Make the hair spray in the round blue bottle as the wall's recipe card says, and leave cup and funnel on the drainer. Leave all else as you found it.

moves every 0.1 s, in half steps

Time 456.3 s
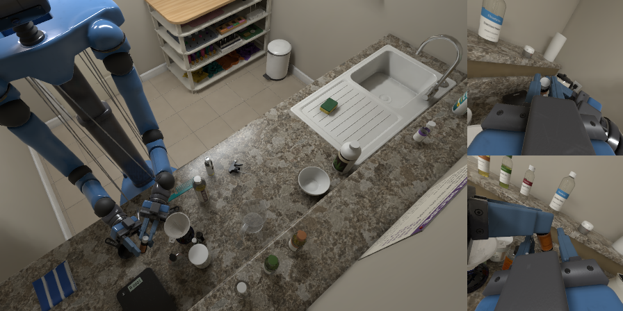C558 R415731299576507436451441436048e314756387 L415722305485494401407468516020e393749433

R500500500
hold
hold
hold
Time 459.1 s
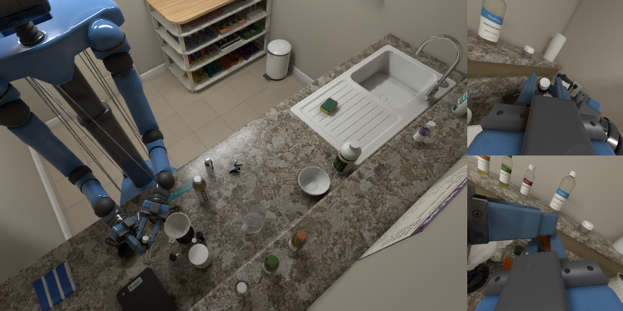C558 R415731299576507436451441436023e314755387 L415722305485494401407468516037e393749433

hold
hold
L503500517
L504502535501500498497
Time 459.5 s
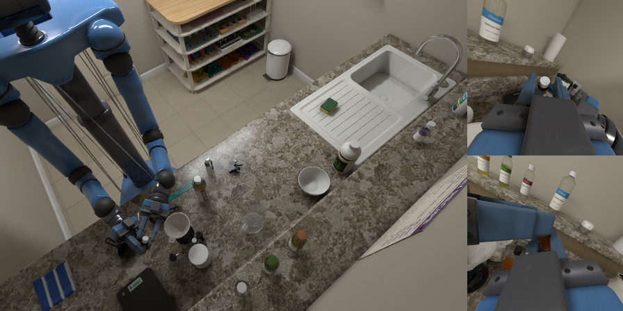C558 R415731299576507436451441436023e314755387 L416722307485495401406468516037e393750434

L504500545502506491500
L502496544500512480500
L501494526501522466500
L498490503502530454500
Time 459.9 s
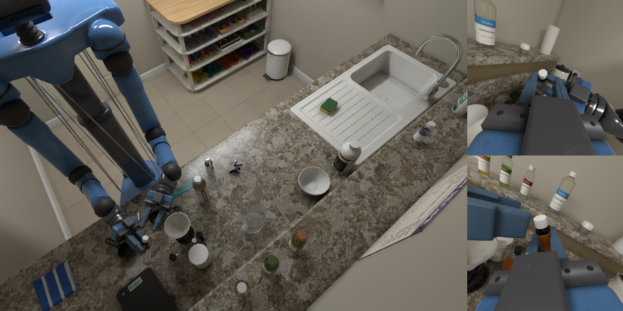C558 R415731300576507436451441436023e314755387 L416721314473499404405487527034e395751437

L498488493502534447500
L498492493503534445500
L498490496502534447500
L497490498502534447500
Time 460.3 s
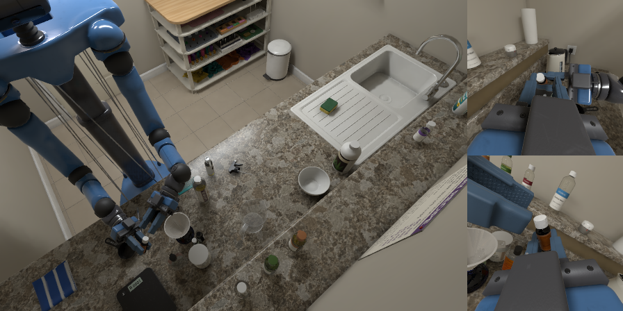C558 R415731299576507436451441436023e314755387 L416720313452516414417524551034e404742427

L498490499503532445500
L500492497503532445500
L502492497502534447500
L502492497502534447500
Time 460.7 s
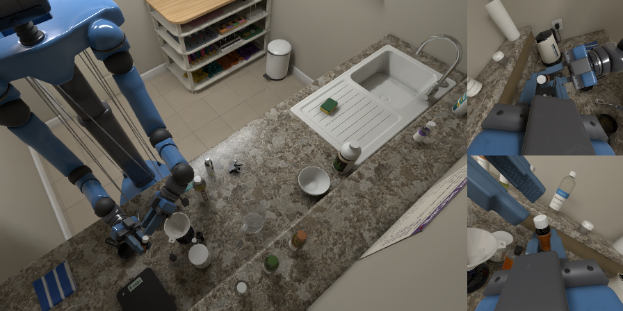C558 R415731299576507436451441436023e314755387 L416718312443540428449552569034e411730417

L502492497503532445500
L504492498503532445500
L506492499502532447500
L507492498502532447500
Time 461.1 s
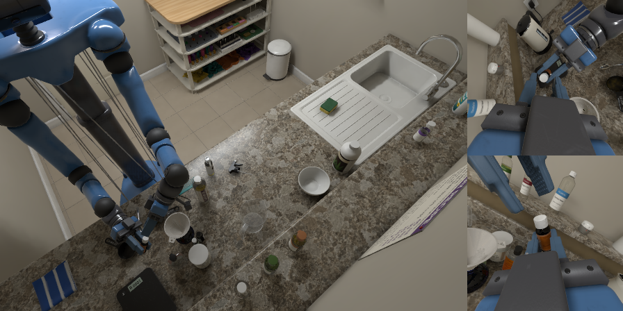C558 R415731299576507436451441436023e314755387 L417717312448563442492563577034e413718408

L507490498502532447500
L507490498502530450500
L507494498502524460500
L506494499502516474500
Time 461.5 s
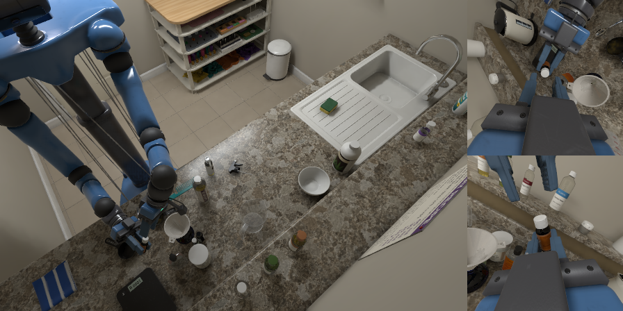C558 R415731299576507436451441436023e314755387 L419715311462580453529559576034e411708402

L503496500499506487500
hold
L502500501500500500500
hold
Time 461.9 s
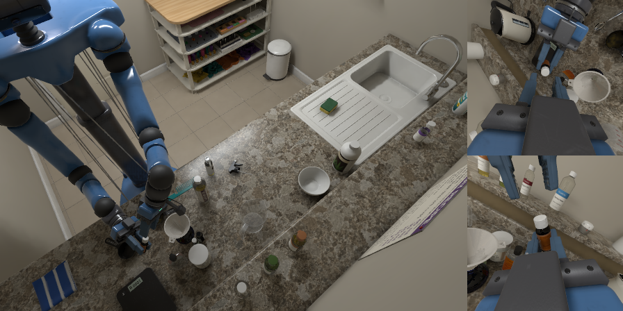C558 R415731299576507436451441436023e314755387 L419715311464581453532558575034e410707401

hold
L495508496
L492514494
L488522489
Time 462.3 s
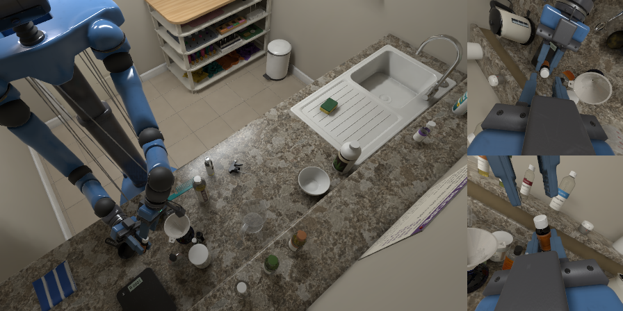C558 R415731299576507436451441436023e314755387 L418717310464581453532558575034e410708401

L488528486
L488528486
L488522486
L492516491
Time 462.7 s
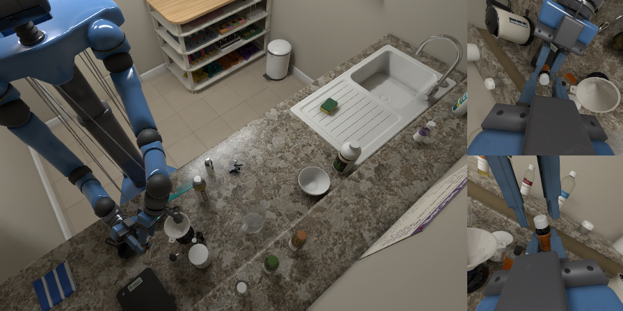C558 R415731299576507436451441436023e314755387 L416723307464581454532558575034e408709400

L494510495
hold
hold
hold
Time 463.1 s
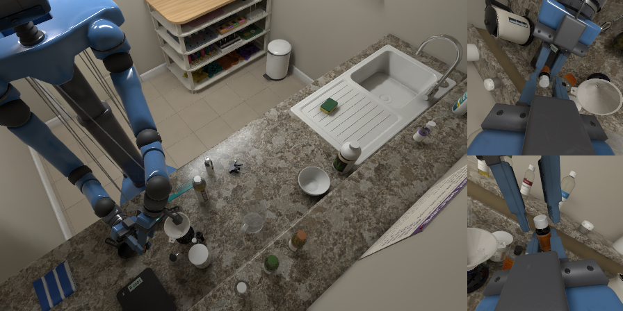C558 R415731299576507436451441436023e314755387 L415724306464581453532558575034e407709400

L500500500500500500494
hold
hold
L499498502500500500494
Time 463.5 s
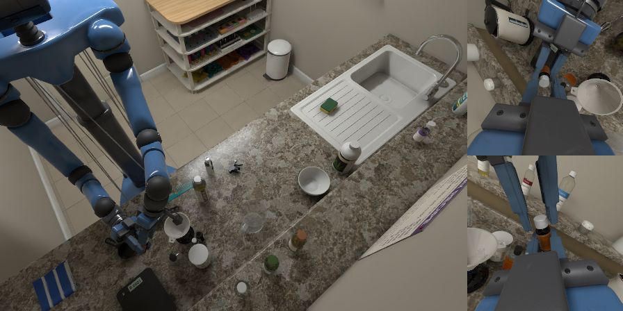C558 R415731299576507436451441436023e314755387 L415724306464581453532558575023e407709400

hold
L502498501500500500494
L502500501
L502500501500500500494
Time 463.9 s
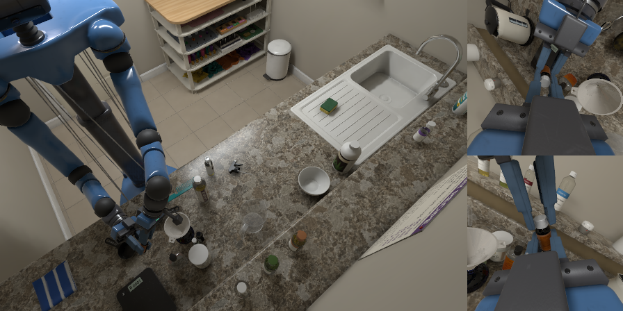C558 R415731299576507436452440436023e314755387 L415724306464581453532558575020e407709400

hold
L500500503501500498494
hold
hold
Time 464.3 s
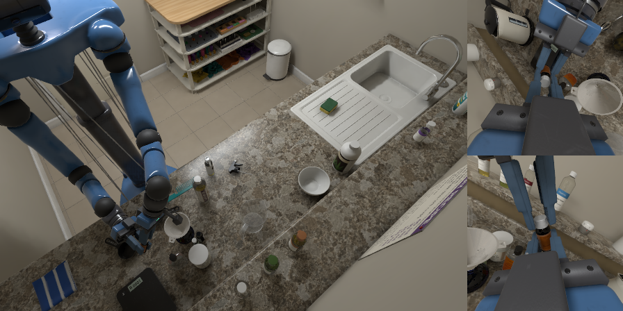C558 R415731299576507436451441436023e314755387 L415724306464581453532558575020e407709400

L500500500517464520500
L502500501532426541500
L502498501538412550500
L500500503539412551500
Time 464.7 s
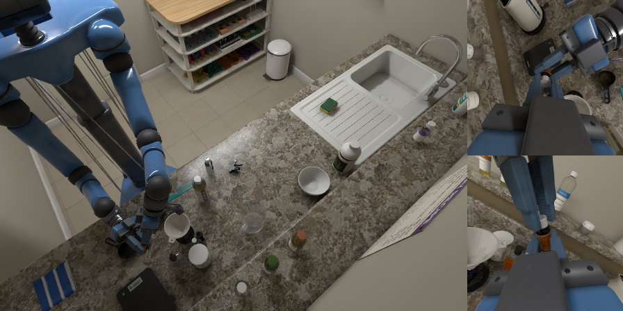C558 R415731299577507436452441436023e314755387 L415724306464580453473539588020e407709401

L500500503540414550500
L500500503540414550500
L500500503540414550500
L500500503539414548500
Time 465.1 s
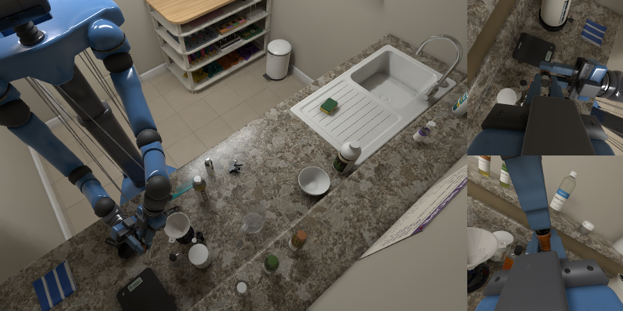C558 R415731299576507436452441436023e314755387 L415723306464580453417495555020e407709400

L500500503539414548500
L500500503540416550500
L500500503540416550500
L500500503540414550500
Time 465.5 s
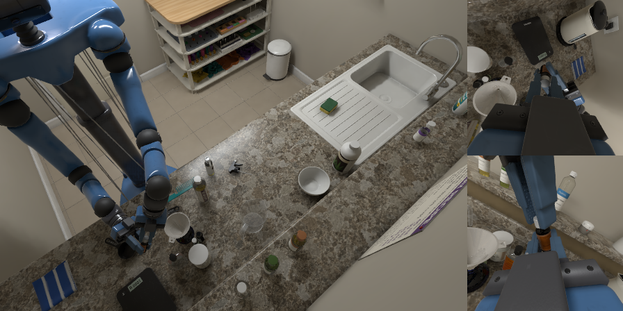C558 R415731299576507436452441436023e314755387 L415723306464581453412454488020e407709400

L500500503540414550500
L500500503540414550500
L500500503539414548500
L500500503539414548500
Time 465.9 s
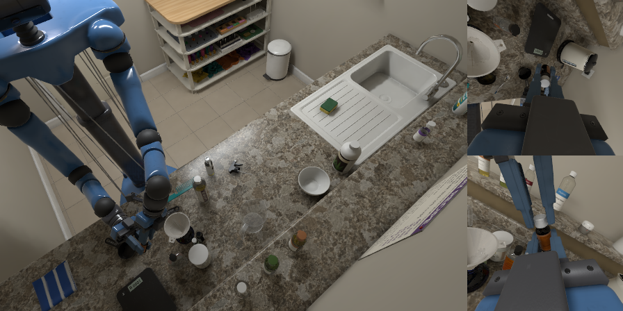C558 R415731299576507436452441436023e314755387 L416723306464581453463441428020e407709400

L498500503539414551500
L499498502539416551500
L499500502539416548500
L500498503539414548500
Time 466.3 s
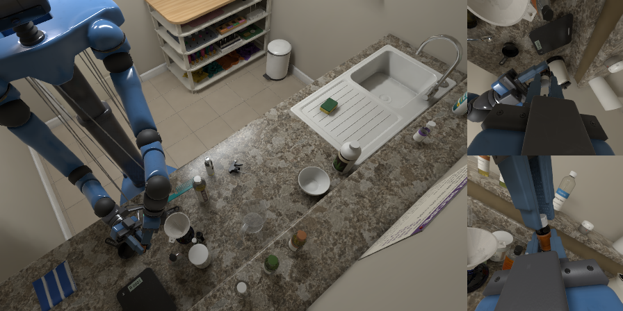C558 R415731299576507436451441436023e314755387 L416723306464581453536466413020e407709400

L500500503538414550500
L499500502536420546500
L499498502523450529500
L499498502
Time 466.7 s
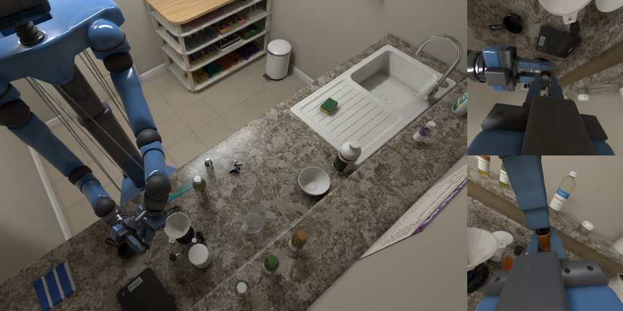C558 R415731299576507436451441436023e314755387 L415723306464581453578498437020e407709400

hold
hold
L499500502500500500514
hold
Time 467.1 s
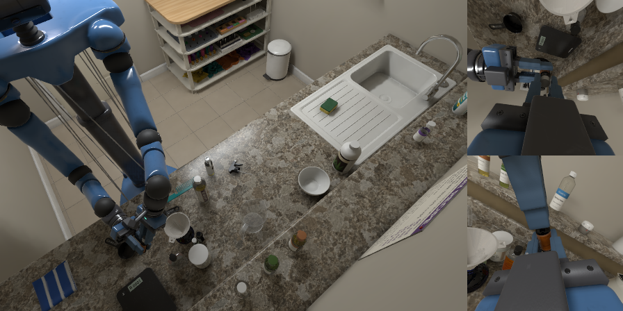C558 R415731299576507436451441436023e314755387 L415723306464581453578498437020e407709401

hold
hold
hold
hold
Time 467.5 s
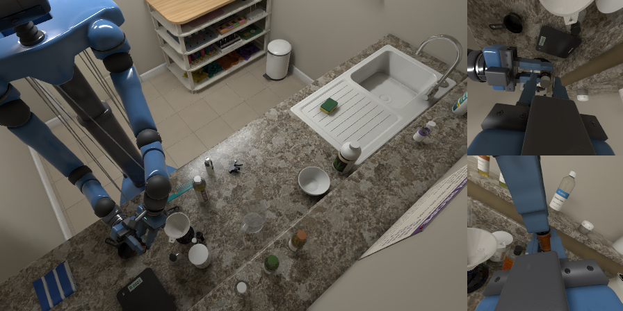C558 R415731299576507436451441436023e314755387 L415723307464581453578498437034e407710401

hold
hold
L500498500484536478500
L500498500468574459500
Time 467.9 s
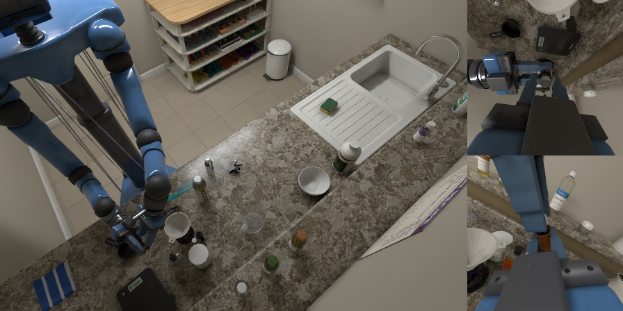C558 R415731299576507436451441436023e314755387 L415723306464581453563484424034e407709400

L500498500463586453500
L502500501462586450500
L499500502461586449500
L499498502461586452500
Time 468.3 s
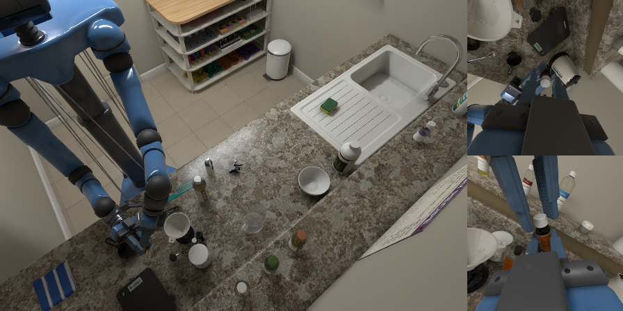C558 R415731299576507436451441436023e314755387 L415723307464581453493448415034e407709400

L499498502461586452500
L500498500462586450500
L500500500462586450500
L500500500462586450500
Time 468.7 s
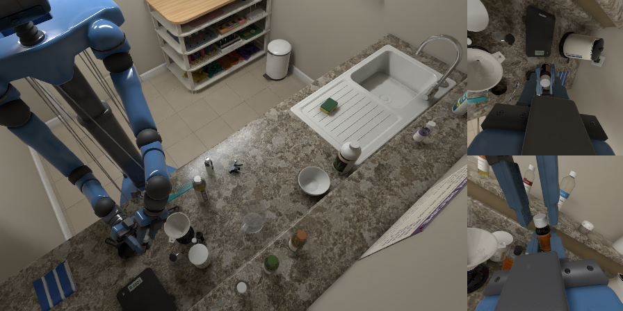C558 R415731299576507436451441436023e314755387 L415723306464581454428444459034e407709400

L499500502460586450500
L499498502461586452500
L500498500462584450500
L500498500462584450500
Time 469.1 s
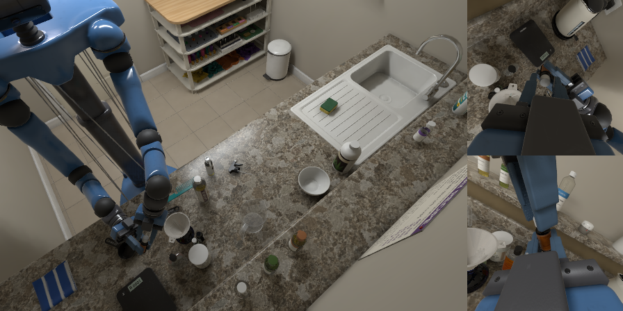C558 R415731299576507436451441436023e314755387 L415723306464581453407475528034e407709400

L499500502462586450500
L500500500462586450500
L500500500461586452500
L499498502460586450500
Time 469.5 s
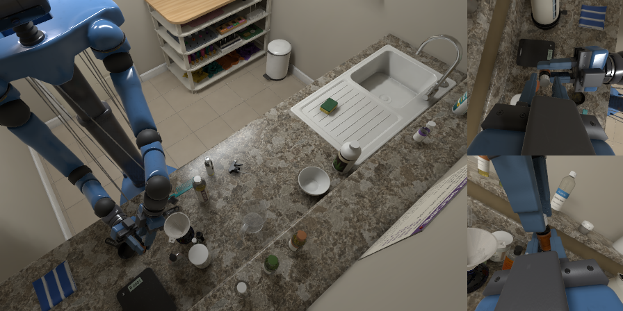C558 R415731299576507436451441436023e314755387 L415723306464581453444521580034e407709400

L500498503461586449500
L500500500462586450500
L500500500462586450500
L500498500464580454500
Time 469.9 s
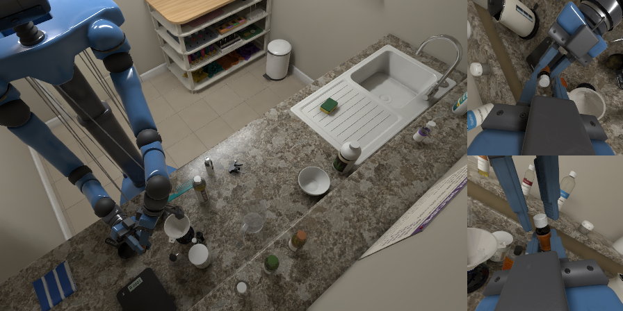C558 R415731299576507436451441436023e314755387 L416723307464581453516554582034e407709400

L499500502479550472500
hold
L500500500498502499500
L500498500
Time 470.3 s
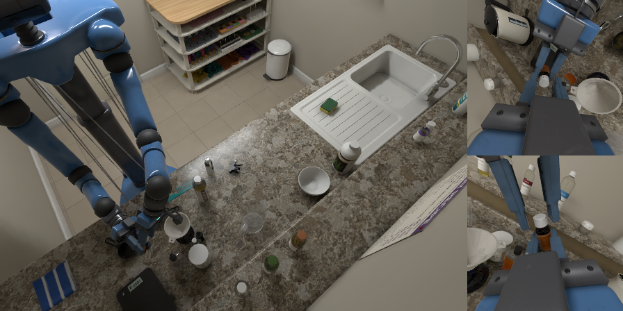C558 R415731299576507436451441436023e314755387 L415723306464581454532558575034e407709400

L499498502500500500494
hold
hold
hold
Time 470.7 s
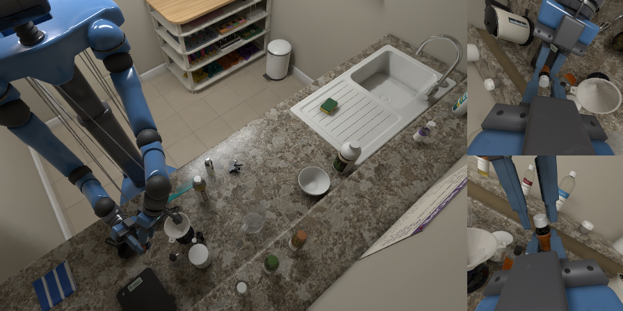C558 R415731299576507436451441436023e314755387 L415723307464581454532558575028e407709400

L500500500500500500494
hold
L500500500500498500494
hold
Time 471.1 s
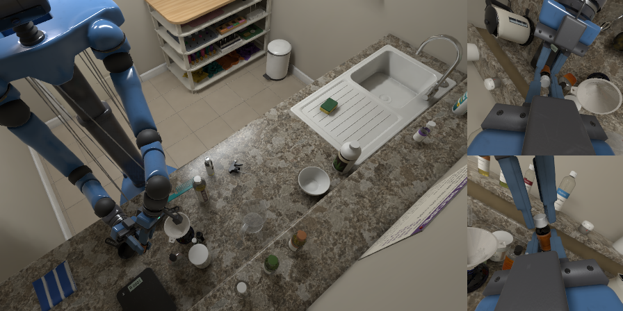C558 R415731299576507436452440436023e314755387 L415723306464581453531558575020e407709400

L500500503500500500500
hold
L502500501500500500494
hold
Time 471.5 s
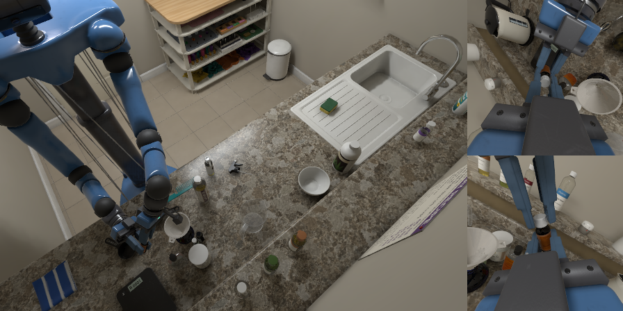C558 R415731299576507436452440436023e314755387 L415723306464581453532558575020e407709400

hold
L499500502517464520500
L499500502532428541500
L499500502539416548500
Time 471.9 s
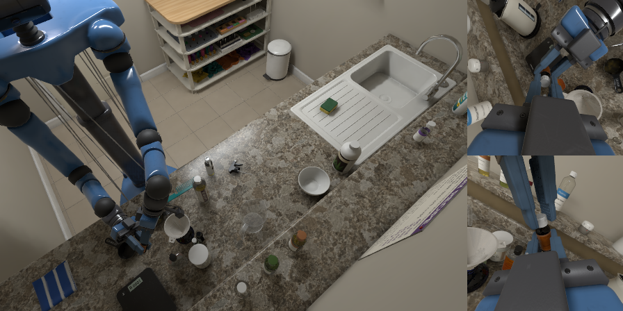C558 R415731299576507436452440436023e314755387 L415723306464581453492547588020e407709400

L500500503539414548500
L502500501539414548500
L502500501539414548500
L500500503539414548500
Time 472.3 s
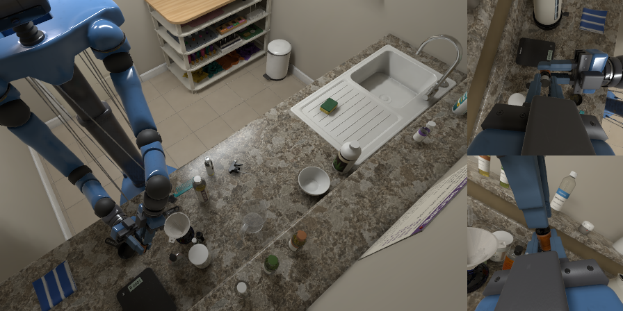C558 R415731299576507436452441436023e314755387 L415723306464581453427507568020e407709400

L500500503540414550500
L500500503539414551500
L500500503539414548500
L500500503539414548500
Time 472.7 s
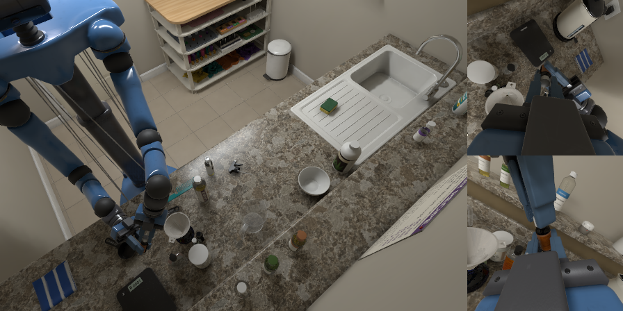C558 R415731299576507436452441436023e314756387 L416723306464580453407467515020e407709401

L500500503540414550500
L500500503540414550500
L500500503540416550500
L500498503539416548500
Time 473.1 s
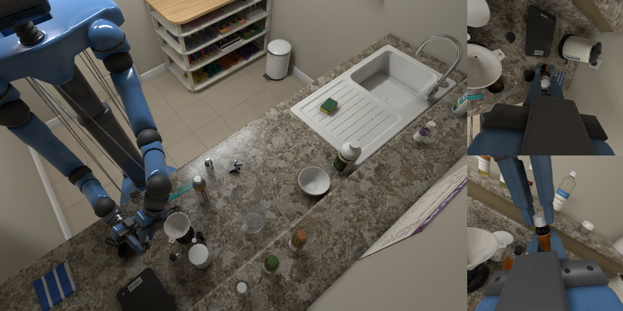C558 R415731299576507436451441436023e314756387 L416723306464580453439441447020e407709400

L500498503539414548500
L499500504540414550500
L499500504539414551500
L500498503539414551500
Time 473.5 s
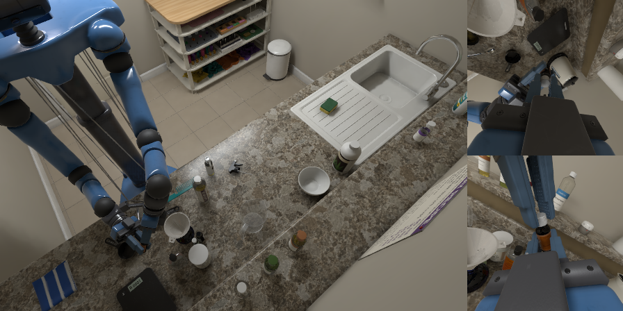C558 R415731299576507436452441436023e314756387 L416723307464580453519457412020e407709401

L499498502539416548500
L499498502539416548500
L499500502536420546500
L499500502523450529500
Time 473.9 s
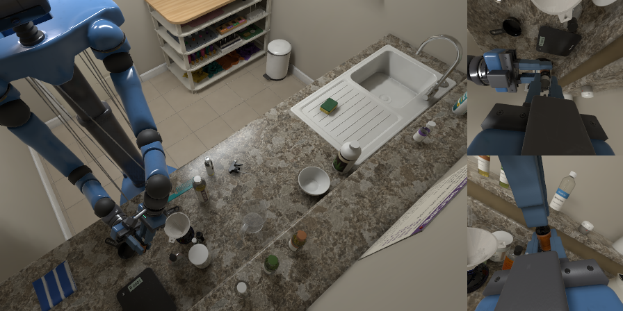C558 R415731299576507436451441436023e314756387 L416723307464581453575496434020e407709401

hold
L500498500502498501500
hold
L500498503
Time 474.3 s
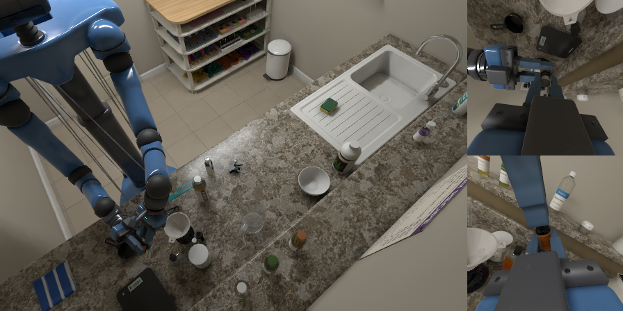C558 R415731299576507436451441436023e314755387 L416723307464581454577498437020e407709400

L502494504
L504488508
L509476514498502499500
L511472516495510494500
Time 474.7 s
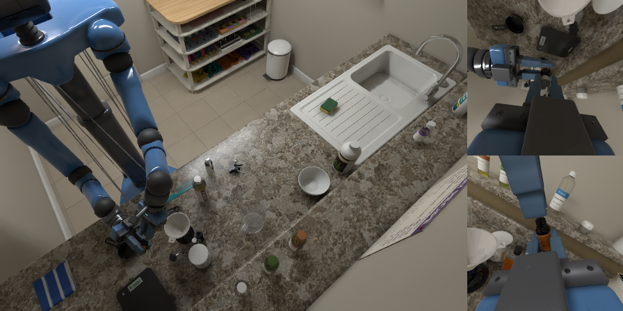C558 R415731299576507436451441436023e314755387 L417719309464581453576497436020e408709401

L507480510484534481500
L502490507475556467500
L500492503471566461500
L500494500470570460500
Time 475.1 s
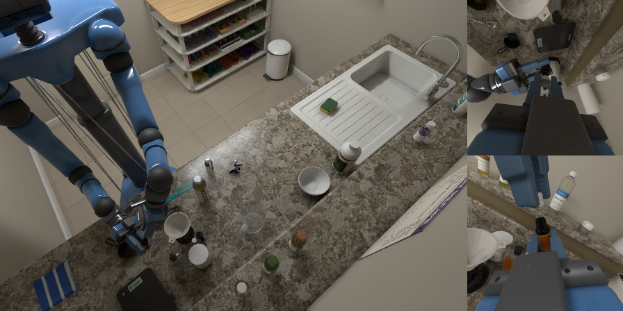C558 R415731299576507436451441436023e314755387 L418717310464581453539468414020e409708401

L500494500470570460500
L500494503470568460500
L500494503470568460500
L500494503468570459500
